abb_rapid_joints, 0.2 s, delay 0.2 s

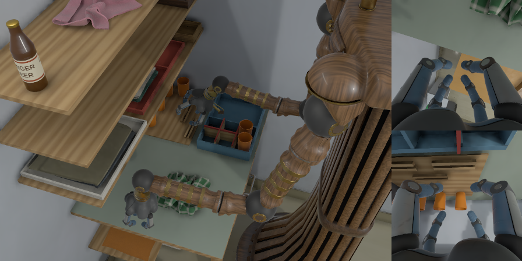R joints 3 -6 6 102 2 -60 -49, 654 -322 149, 58 -6 -81, 64 65 41, 94, tips 0 -57 179, 57 0 179, 0 57 179, -57 0 179. L joints 30 13 -26 89 7 -90 54, 674 317 152, 18 -1 -98, -54 -84 -9, 37, tips 0 28 179, 28 0 179, 0 -28 179, -29 0 179. Torso joints 628. Base. Camera 206 1070 1594, 19 -65 -74, -96 -27 -2
T_ROB_R: MoveAbsJ [3.0,-5.7,5.5,101.9,2.5,-60.5,-48.6], vmax, fine, tool0;
T_ROB_R: g_MoveTo 94.4;
T_ROB_R: Set_thumb [0.0,-57.0,178.8];
T_ROB_R: Set_index [57.2,0.0,179.0];
T_ROB_R: Set_middle [0.0,57.0,178.9];
T_ROB_R: Set_ring [-56.9,0.3,178.7];
T_ROB_L: MoveAbsJ [29.8,13.0,-26.3,88.7,6.8,-90.1,53.7], vmax, fine, tool0;
T_ROB_L: g_MoveTo 37.2;
T_ROB_L: Set_thumb [0.0,28.3,178.5];
T_ROB_L: Set_index [28.5,0.0,178.8];
T_ROB_L: Set_middle [0.0,-28.5,178.8];
T_ROB_L: Set_ring [-28.5,0.0,178.7];
Set_torso [627.9];
Set_base [0.0,0.0,0.0];

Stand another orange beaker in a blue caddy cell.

T_ROB_R: MoveAbsJ [2.2,3.2,4.5,88.3,0.6,-48.2,-46.3], vmax, fine, tool0;
T_ROB_R: Set_thumb [0.0,-56.8,178.9];
T_ROB_R: Set_index [57.3,0.0,178.9];
T_ROB_R: Set_middle [0.0,57.3,178.9];
T_ROB_R: Set_ring [-57.0,0.4,178.7];
T_ROB_L: MoveAbsJ [29.8,13.0,-26.3,88.8,6.8,-90.2,53.7], vmax, fine, tool0;
T_ROB_L: g_MoveTo 37.6;
T_ROB_L: Set_thumb [0.0,28.4,178.5];
T_ROB_L: Set_index [28.9,0.0,179.2];
T_ROB_L: Set_middle [0.0,-29.0,179.2];
T_ROB_L: Set_ring [-29.0,0.0,179.2];
Set_base [0.2,0.1,0.0];
